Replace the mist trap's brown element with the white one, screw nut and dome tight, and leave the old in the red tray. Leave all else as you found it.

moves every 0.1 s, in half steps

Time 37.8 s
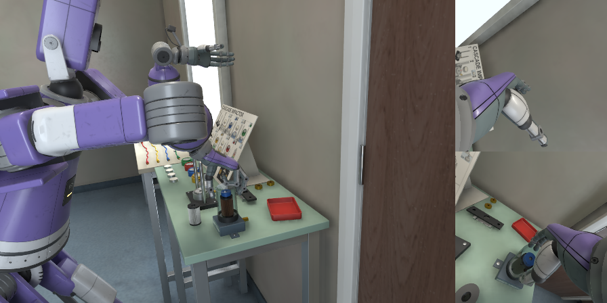C516 R486587453500600500599500513061t515509624i524585625m506585625r490540566e471517377 L495491539595497469470472409096t515512623i521394624m504394625r487393622e428558545

R500500500498606500500e509522594
R498502500498586500500
R498500500498546500500
hold
hold
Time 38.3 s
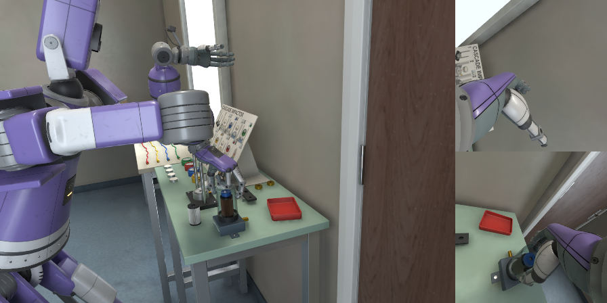C516 R486587453501600500589500455061t515509624i524585625m506585625r490540566e472522392 L495491539595497469470472409096t515512623i521394624m504394625r487393622e428558545

hold
Rt500505500i500495500m500495500
Rt500510500i500489500m500489500
Rt500502500i500496500m500495500
R500500500500496500500t500510499i499497500m500497499r500500499
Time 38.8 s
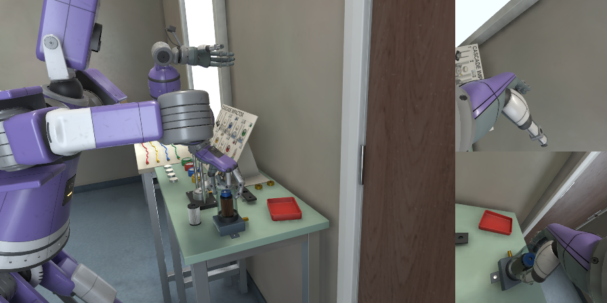C516 R486587453500600500590500456053t515511625i524580626m506580626r490540566e472521392 L495491539595497469470472409096t515512623i521394624m504394625r487393622e428558545

R500502502500486500500t501526495i498491498m500491497r500500497
R500500500500470500500t503539490i498483497m499484495
R500500500500438500500i499482497r500500497e497478448
R500500498500410500500t503539489i499479497m500480495r500500497
R500500498500396500500e488478409
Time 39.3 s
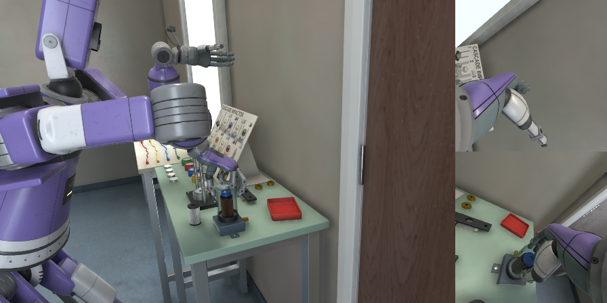C516 R486587453500600500600500497050t516514624i524580625m506580625r490540562e471518382 L495491539595497469469472409096t515512623i521394624m504394625r487393622e428558545

R500500500500392500500r500500497
R500500500500394502500e478484415
R500500500500396502500r500501497
R498502500502412500500e483472459
R498502500502426500500e489456487
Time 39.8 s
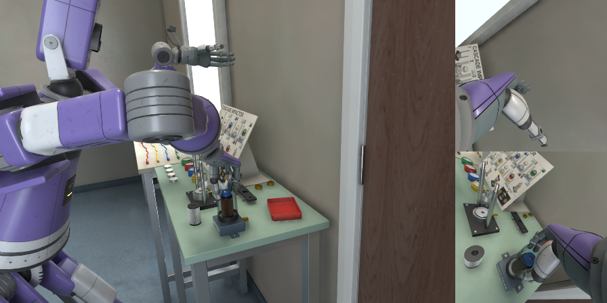C516 R486587453500600500556500583050t515514624i524579626m507580625r490541557e467512363 L495491539595497469470472409096t515512623i521394624m504394625r487393622e428558545

R498502500500434502500t503539488r500501498
R500502500500440502500
R502500500500444500500e503524495
R500500500500444500500e507570485
R500500500500442500500e506594483
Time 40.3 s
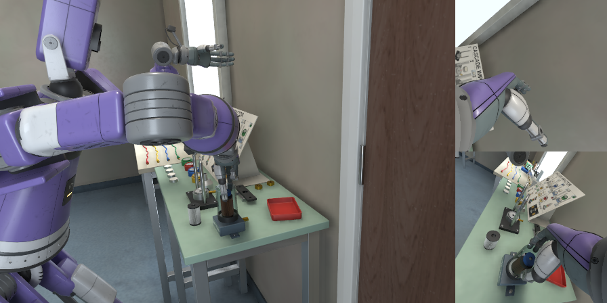C516 R486586453500600500505500600050t515514624i525579626m507580625r490542556e467513362 L495491539595497469470472409096t515512623i521394624m504394625r487393622e428558545

R500500500500426500500e509610506
R500502500500408500500
R500502500500398500500
R500500500500394500500
R500500500498396500500
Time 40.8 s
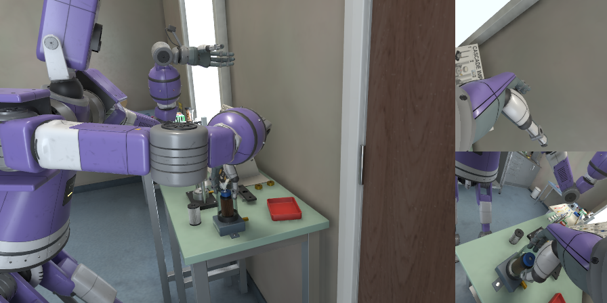C516 R486586453499600501427499568050t515514624i525579626m507580625r490542556e470533373 L495491539595497469470472409096t515512623i521394624m504394625r487393622e428558545

R500502502498392498500e514496610
R498502502498394498500e508480608
R498500500498394498500
R500502500498396498500
R500502500498394498500
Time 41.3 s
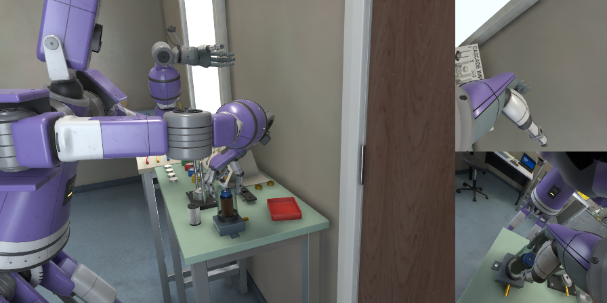C516 R486586453499600501401499488050t515514624i525579626m507579625r490542556e471531400 L495491539595497469470472409096t515512623i521394624m504394625r487393622e429558545

R500500500498394498500
R500500500497398497500e489474551
R500500500497432497500
hold
hold
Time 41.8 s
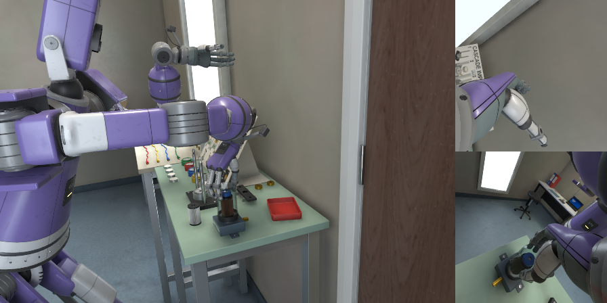C516 R486586453499600500431499428050t517513624i525579626m507579625r490542556e469528411 L495491539595497469470472409096t515512623i521394624m504394625r487393622e429558545

hold
Rt501533492i498484497m499485496r500501500
Rt500513499i499494500m500494499
Rt500499500i500501500m500501500r500499500
R500502498500504498500t500499500i500501500m500501500r500499500
R502502498500514498500t500499500i500502500m500502500
R502502498498528498500t500499500i500502500m500502500
R502500500498558498500t500496500i500505500m500505500r500500501e503504478
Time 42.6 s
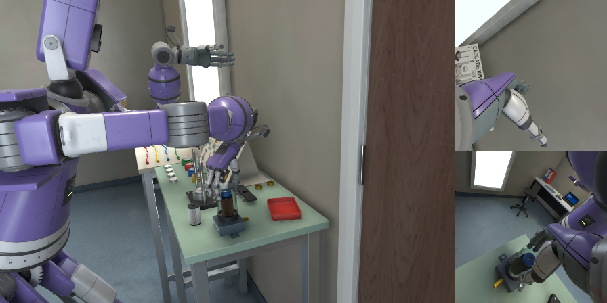C516 R486586453499600500426500432056t516510625i525581626m507581626r490542556e469528410 L495491539595497469470472409096t515512623i521394624m504394625r487393622e429558545

R500500500500588498500i499504500m500506500r500499505
R500500498500604500500t499498500i499502500m500503500r500498506e513510433
R500500498500606500500t499501500m500499500r500498506
R502500498500604500500r500500505
R500500500502604500500r500500504e501506396
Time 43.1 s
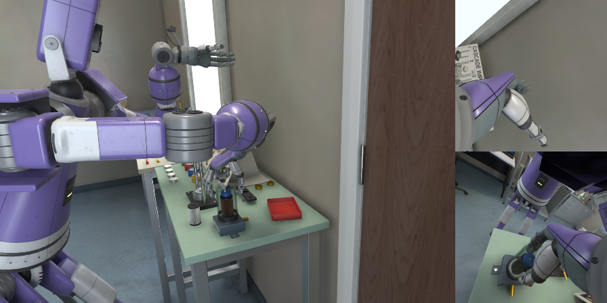C516 R486587453500600499402500520062t516508625i524585626m507585626r490540563e472531392 L495491539595497469469472409096t515512623i521394624m504394625r487393622e429558545

R500500500502604500500
R500498498502606500500e487492393
R500500498502606500500
R500500500500606498500
R498500500500594498500e480460432
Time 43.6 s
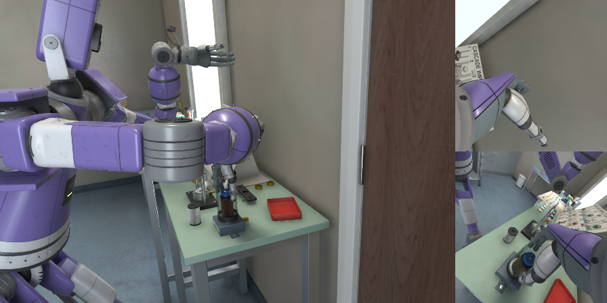C516 R486587453500600499462501593061t515508625i524585626m507585626r490540566e469529366 L495491539595497469469472409096t515512623i521394624m504394625r487393622e428558545

R498498500502582498500e485436458
R500498500502578500500
R500498500502568500500e492428498
R498502500500562500500
R498500502500560500500
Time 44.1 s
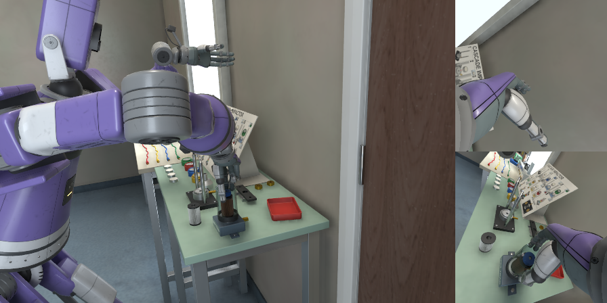C516 R486587453500600499529501596061t515508625i524585626m507585626r490540566e466511362 L495491539595497469470472409096t515512623i521394624m504394625r487393622e428558545

R498500502500566500500
R500500500500576500500e508516512
R502500500502584500500
R502498502502594498500e518518547
R502498502500602498500
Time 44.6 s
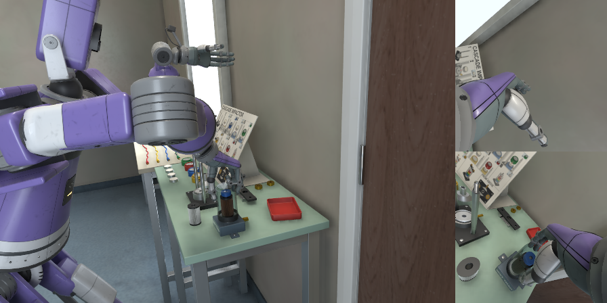C516 R486587453499600500580501561061t515508625i524585626m507585626r490540566e469515367 L495491539595497469470472409096t515512623i521394624m504394625r487393622e428558545

R502500502500606500500e521514587
R500502500500606500500
R500502500498608500500e511522595
R500500500498594502500
R498500502498556502500
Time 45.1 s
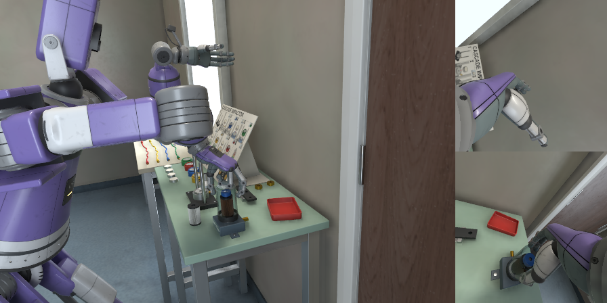C516 R486586453501600501595500469061t515508625i524585626m507584626r490540566e472520390 L495491539595497469470472409096t515512623i521394624m504394625r487393622e428558545

hold
hold
hold
Rt500503500i500498500m499496500
Rt500509500i500492500m499490500
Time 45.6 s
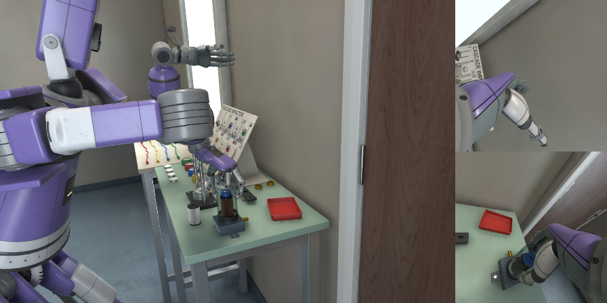C516 R486586453500600500589500455060t515509625i524584626m507584626r490540566e472521392 L495491539595497469470472409096t515512623i521394624m504394625r487393622e428558545

Rt500511500i500489500m500489500
R500500500500496500500t500501500i500498500m500499500
R500500500500484500500t500513498i499496499m500493498r500500499
R498500500500468500500t501529494i498489498m500487495r500500497e500486473
R500500500500438500500t502539490i498483497m500481494
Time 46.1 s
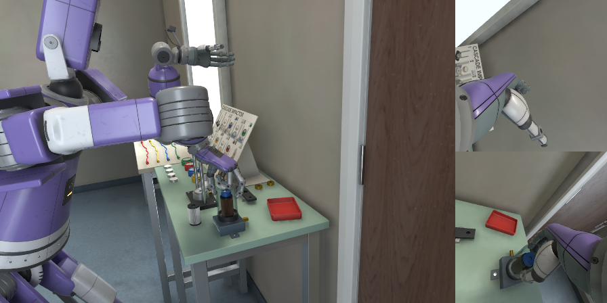C516 R486587453500600500596500472051t516514624i523580626m506580625r490540564e472520389 L495491539595497469469472409096t515512623i521394624m504394625r487393622e428558545

R500500500500412500500t502537490r500500497e494476425
R500498498502398500500t502539489i499480496m499478494r500500497
R500498500500396500500e482484406
R500500500500394500500r500500497
R500500500500398500500e478480434
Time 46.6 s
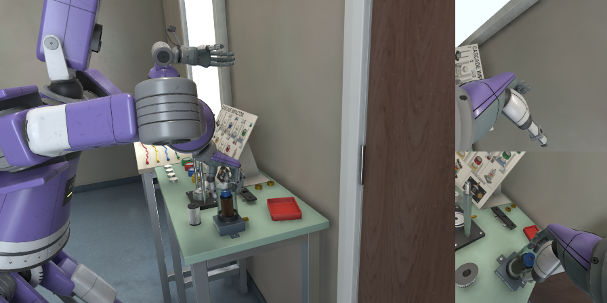C516 R486586453500600499579500561050t516514625i524579625m505580625r490540559e469515368 L495491539595497469469472409096t515512623i521394624m504394625r487393622e429558545

R498500500502412502500t502539488r500501497
R498500500502428502500e489456485
R498500500502434502500
R500500500500440500500r500501499
R502500500500444500500e503532488
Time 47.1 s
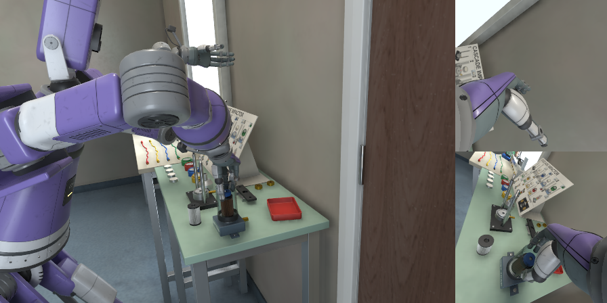C516 R486586453500600499526501596050t515514624i524579625m505580625r490542557e466506364 L495491539595497469470472409096t515512623i521394624m504394625r487393622e428558545

R502500500500442500500e505576477
R502500500500438500500r500501499e506596483
R500500500500424500500e508598508
R500500500500408500500
R500500500500398500500
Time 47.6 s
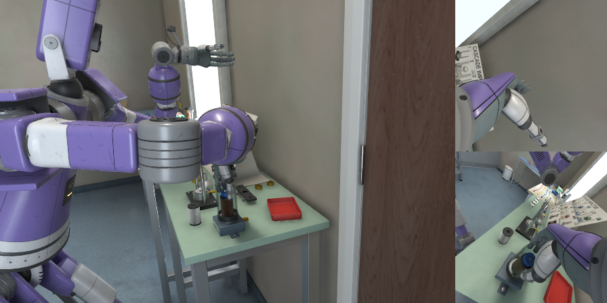C516 R486586453500600500458500591050t515514624i524579625m505580625r490543556e468528364 L495491539595497469470472409096t515512623i521394624m504394625r487393622e428558545

R500498500500394500500
R500498500500396500500e519508597
R500496500500394500500
R500496500500394498500e508484608
R500496500498392498500
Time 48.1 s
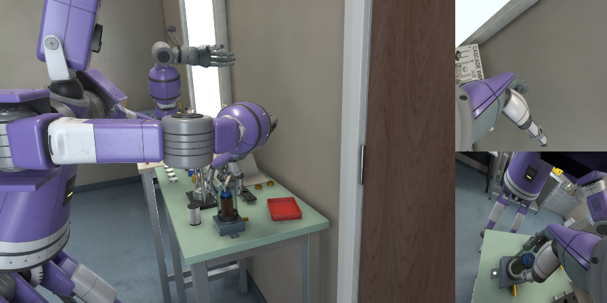C516 R486586453499600501404499527050t515514624i524579625m505579626r490543556e472531389 L495491539595497469470472409096t515512623i521394624m504394625r487393622e429558545

R498494500498392498500
R500494500498392500500
R500494500498394498500e489482567
R500494500498398498500e491470551
R500498498497434497500
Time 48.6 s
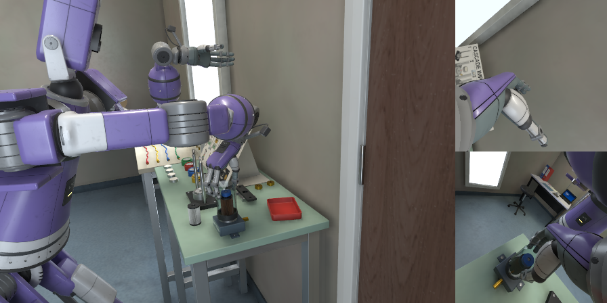C516 R486585453499600501428500431050t515514624i524579625m505579626r490543556e469527409 L495491539595497469470472409096t515512623i521394624m504394625r487393622e429558545

hold
R502500498
R502498498500500500500
hold
R500500500
hold
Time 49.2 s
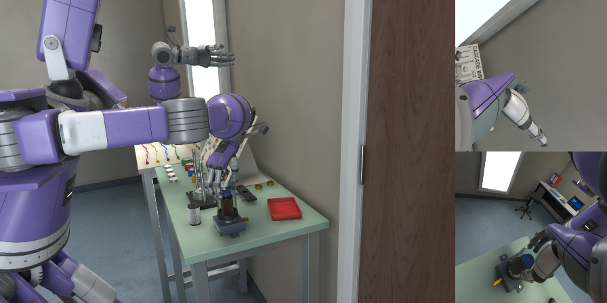C516 R486585453500600500431500427050t515514624i524579625m505579626r490543556e469526411 L495491539595497469470472409096t515512623i521394624m504394625r487393622e429558545

hold
R500470500e500470500
R500438500500508500500e498444498
R500412500500542498500e501438486
R498400500500580500500e503446468
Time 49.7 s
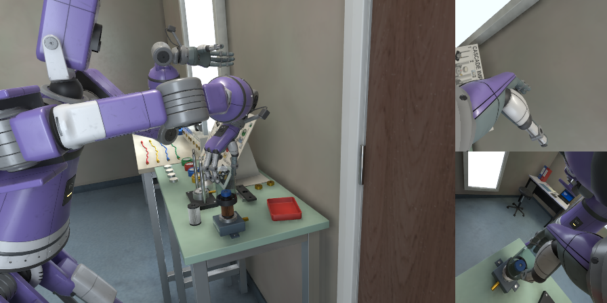C516 R486574453501600500422500437050t515514624i524579625m505579626r490543556e469517409 L495491539595497469470472409096t515512623i521394624m504394625r487393622e428558545

R487406495500600500500e508456436
R472422488500604500500e508464399
R446456477502604502500e506474366
R423484470502604502500e492476342
R419514469502602502500e475480347
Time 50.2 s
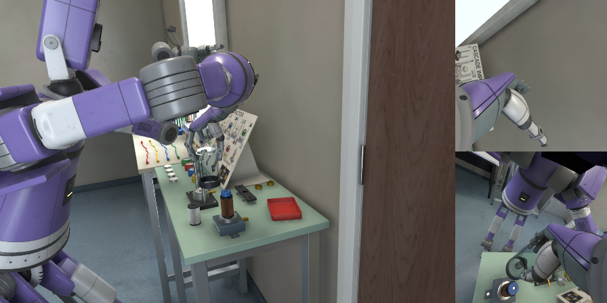C516 R473558448501600499406501534050t515514624i524579625m505579626r490543556e470508381 L495491539595497469469472409096t515512623i521394624m504394625r487393622e428558545

R426532473502604502500e464488359
R447560482502606502500e460494384
R468586489502604500500e463490418
R483598494502594500500e473480455
R494596501502582500500e487460501
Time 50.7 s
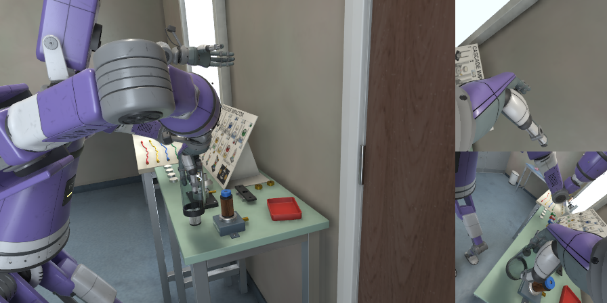C516 R463578444500600499471501596050t515514624i524579625m505579626r490543556e461503355 L495491539595497469469472409096t515512623i521394624m504394625r487393622e428558545

R498578502502564500500t504540488i497481496m501479493e496448534
R498550500502542498500e499450543
R494534499502528500500e502478527
R494526499502520500500e507524495
R498516498500512500500e506534481
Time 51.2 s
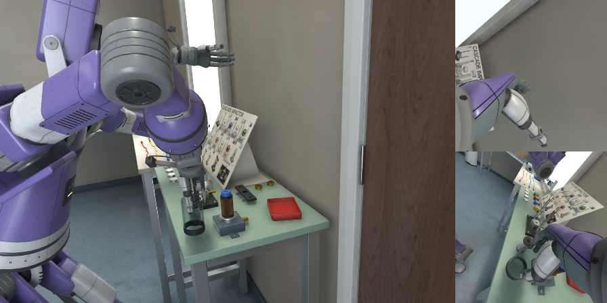C516 R463590444500600500503500600050t516514624i524579625m506579626r490543556e462497361 L495491539595497469470472409096t515512623i521394624m504394625r487393622e428558545

Re502514492
R500500500500502500500
hold
R500500500
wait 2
R500508502
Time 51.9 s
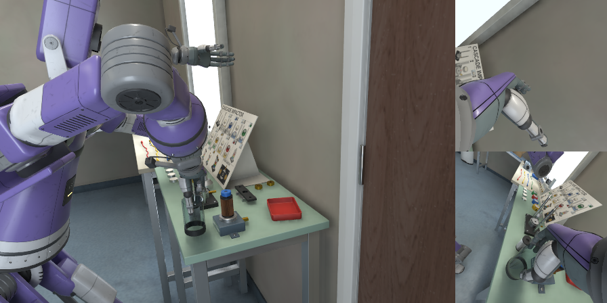C516 R463590444500600500504500600050t516514624i524579625m506579625r490543556e462499359 L495491539595497469470472409096t515512623i521394624m504394625r487393622e428558545

R500518502e507526495
R500522500e507534487
R500518500t502540488e505532487
R500514500
R500508500
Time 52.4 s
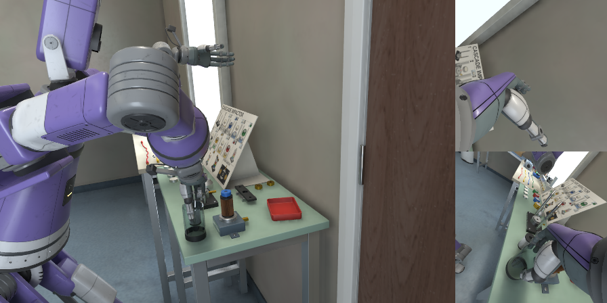C516 R463595444500600500504500600050t516514624i524579625m506579625r490543556e463506358 L495491539595497469470472409096t515512623i521394624m504394625r487393622e428558545

R500504500
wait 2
Rt501521497i499490499m501489498
R500500498t501500500i500499500m500499500
Rt500499500i500501500m500501500
Rt500499500i500502500m500501500
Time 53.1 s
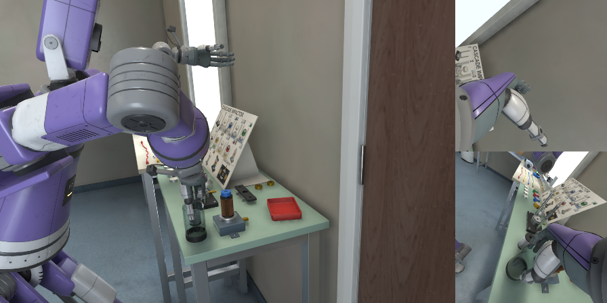C516 R463595444500600500504500600054t516511625i524580625m506580626r490543556e463506358 L495491539595497469470472409096t515512623i521394624m504394625r487393622e428558545

Rt500499500i500502500m500502500
Rt500498500i500503500m500503500
Rt500492499i500508500m500508500r500499504
R500498502500502500500t499495500i500506500m500506500r500498506
R500484502500520500500t499498500i500502500m500502500r500498508
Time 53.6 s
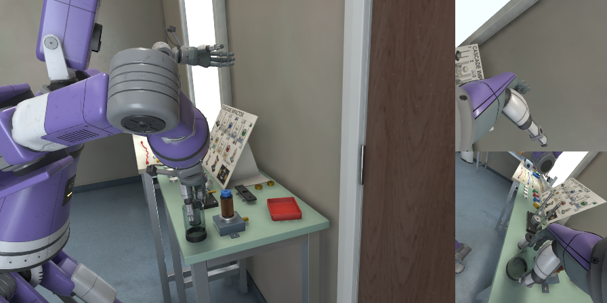C516 R463595444500600500505500600065t516506624i524586626m506587626r490542558e463507358 L495491539595497469470472409096t515512623i521394624m504394625r487393622e428558545

R498468500500542500500
R500448498500566500500t500502500r500500504
R502438500500582500500r500500502e498518491
R509440504500592498500e513498525
R517448508500596500500e525484555
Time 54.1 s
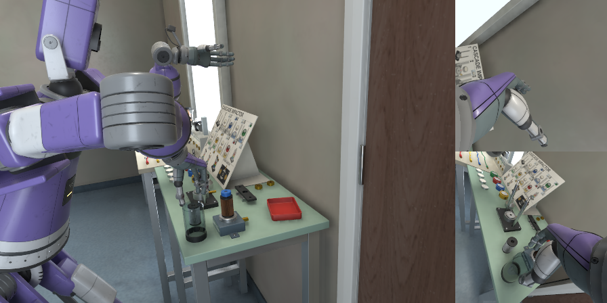C516 R464582444500600500562500579065t515507624i524587625m506587626r490540566e463512354 L495491539595497469470472409096t515512623i521394624m504394625r487393622e428558545

R528466510500596500500e531486579
R538484515498594500500e534490594
R545496518498594500500e532502604
R549502519498594500500e524506602
R551500520498594500500e516512600
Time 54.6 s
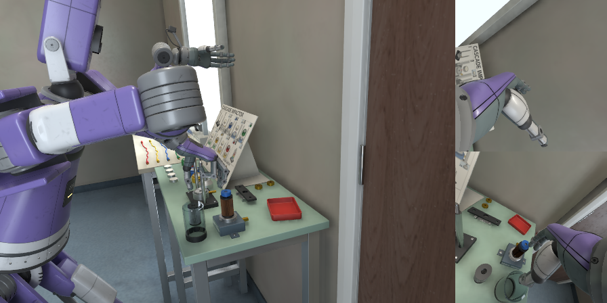C516 R474577448500600500600500502065t515507624i524587625m506587626r490540566e470511377 L495491539595497469470472409096t515512623i521394624m504394625r487393622e429559546

R551498520498594500500e509508596
R547508519500594502500e501498595
R545510518500594500500e495488587
R530522513500590498500e498530573
R513540505498582500500e501566551
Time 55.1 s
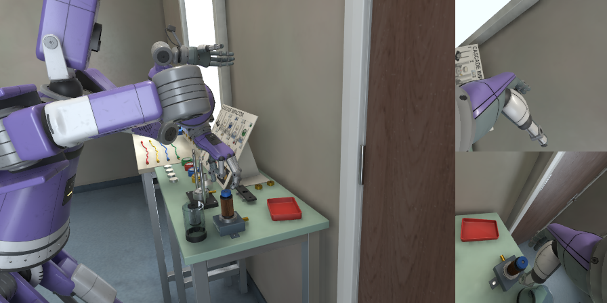C516 R485578453500600500572500431065t515507624i524587625m506587626r490540566e471514400 L495490539595497469470472409096t515512623i521394624m504394625r487393622e428558545

R504538501498562500500
R502528500500544498500
R498516500500522498500
hold
R500500500500500500500
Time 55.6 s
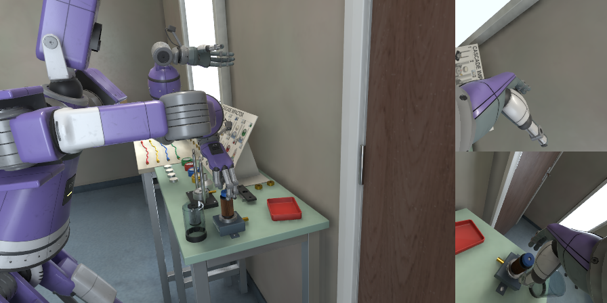C516 R486585453500600500537500407065t515507624i524587625m506587626r490540566e470523405 L495491539595497469470472409096t515512623i521394624m504394625r487393622e428558545

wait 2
R500502498t500503500i500498500m500497500
Rt500508500i500492500m500492500
R500502500500498500500t500512500i500488500m500488500
Rt500511500i500488500m500488500
Rt500510500i500488500m500487500
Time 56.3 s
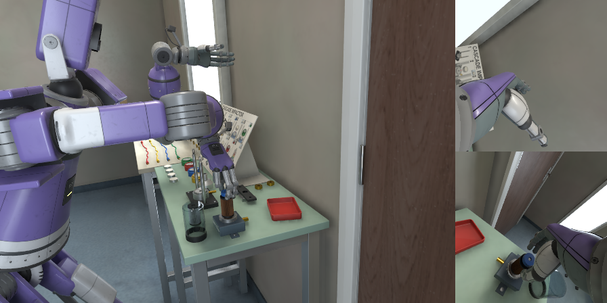C516 R486586453500600500538500407042t515518624i524575626m506575626r490540566e470523405 L495491539595497469470472409096t515512623i521394624m504394625r487393622e428558545

R500500500500498500500t500509500i500487500m500487500
Rt500510500i500489500m500492500
Rt500510500m500494499
R500500500500498500500t500502499i499498499m500497498
R500500500500496500500t502516494i498491496m500490495r500500498
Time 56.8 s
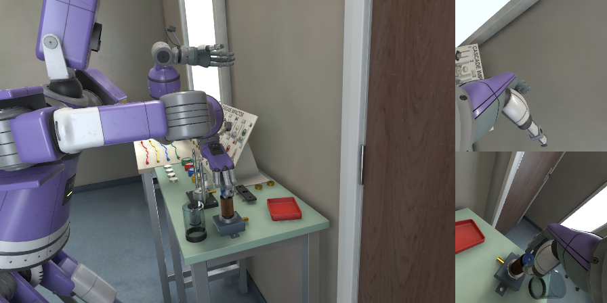C516 R486586453500600500539500408022t515527625i524564626m506564626r490540566e470523405 L495491539595497469470472409096t515512623i521394624m504394625r487393622e428558545

R500500500500486500500t503530487i497483493m499484492r500500497e502506490
R500500500500468500500t504536484i497481492m499482491e504510480
R502498500500436500500t504535484m499482491r500500497
R502498500500406500500t504537483i496479492m499480491r500500497
R502498500500392500500e504464427
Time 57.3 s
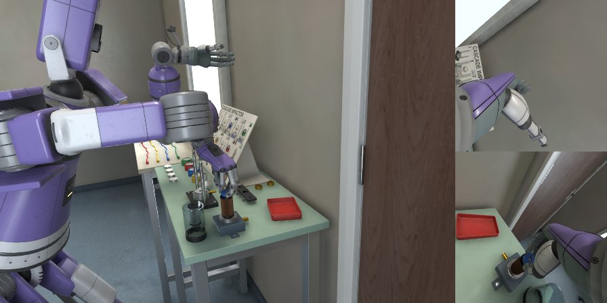C516 R486586453500600500569500427018t516529624i524562625m505562625r490540562e472522397 L495491539595497469469472409096t515512623i521394624m504394625r487393622e428558545

R500498500500388500500t503536483i497479492r500501497
R500498498500388500500t501535484m504484492e495470403
R500498498500388502500t499533485i499480492m504486493r500501497
R500498500500388502500t498531487i498482493m503487493e482478398
R500500500502390500500t497528489i497484494m500487494r500501498
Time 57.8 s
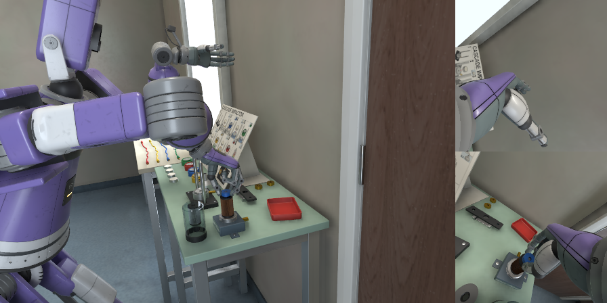C516 R486586453500600499594500533018t517529624i525562625m505561625r490542557e470515373 L495491539595497469469472409096t515512623i521394624m504394625r487393622e428558545

R500500500502398500500t497526490i497485495e477482427
R498500500500400502500t498524491i497486495m500487494r500501499
R500500498500414502500t499522492i498487495m500487494
R500500498502430502500t500521493i498487496
R502500498502440502500t500523492
